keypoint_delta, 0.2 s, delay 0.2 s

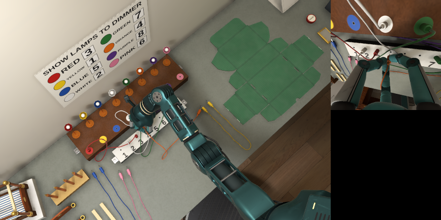R -97 1353 342, -6 97 -22, 97 10 21, 4, tips 0 -5 151, 16 9 152, -6 4 152. Base. Camera 2211, 0 96 30, 100 0 0

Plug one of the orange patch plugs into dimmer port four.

R499511501483498497516501504t500521486i471483479m528484477
